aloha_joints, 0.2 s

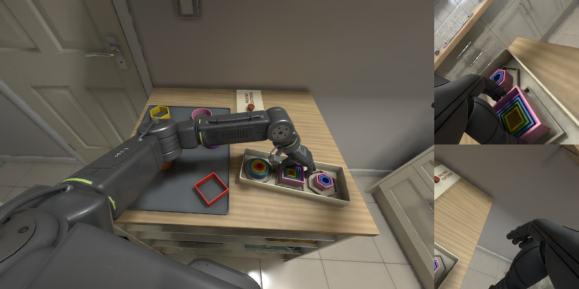R joints -6 124 23 118 -78 57 -136, 466 -295 321, 0 0 -100, 100 0 0, 81, tips 13 -10 103, 18 89 104, 3 90 105, -11 90 102, -24 88 86. L joints 65 12 -75 88 74 -62 -17, 472 -115 45, 1 1 -100, -8 100 1, 61, tips 13 -2 104, 20 -75 105, 5 -76 105, -8 -34 48, -18 -35 44. Torso joints 704. Base. Head 18 51. Camera 126 22 529, 60 20 -77, 32 -95 0
[1.127, 0.212, -1.313, 1.528, 1.287, -1.074, -0.295, 0.76, 0.013, -0.002, 0.104, 0.020, -0.075, 0.105, 0.005, -0.076, 0.105, -0.008, -0.034, 0.048, -0.018, -0.035, 0.044, -0.107, 2.168, 0.398, 2.063, -1.361, 0.996, -2.375, 1.00, 0.013, -0.010, 0.103, 0.018, 0.089, 0.104, 0.003, 0.090, 0.105, -0.011, 0.090, 0.102, -0.024, 0.088, 0.086, 0.704, 0.000, 0.000, 0.000, 0.321, 0.883]

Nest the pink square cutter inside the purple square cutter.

[1.108, 0.213, -1.321, 1.515, 1.277, -1.056, -0.310, 0.58, 0.014, -0.017, 0.104, 0.019, -0.068, 0.105, 0.005, -0.068, 0.105, -0.008, -0.034, 0.048, -0.018, -0.035, 0.044, -0.107, 2.168, 0.398, 2.063, -1.361, 0.996, -2.375, 1.00, 0.013, -0.010, 0.103, 0.018, 0.089, 0.104, 0.003, 0.090, 0.105, -0.011, 0.090, 0.102, -0.024, 0.088, 0.086, 0.704, 0.000, 0.000, 0.000, 0.321, 0.883]
